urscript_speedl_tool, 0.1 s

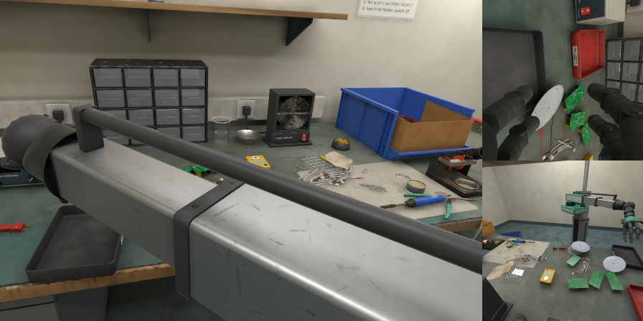R -305 326 563, -20 63 75, -11 -78 62, 55, tips 18 -37 153, 18 34 154, -18 35 153, -18 -34 154. Camera 496, 2 43 90, 100 -5 0

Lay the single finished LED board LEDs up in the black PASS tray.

speedl(in_tool([-0.079, -0.016, 0.137, 0.67, 0.38, 0.03]), a=5)
rq_move(0)
set_thumb([0.000, -0.019, -0.008])
set_index([0.000, 0.000, 0.000])
set_middle([0.000, 0.000, 0.000])
set_ring([0.000, 0.000, 0.000])
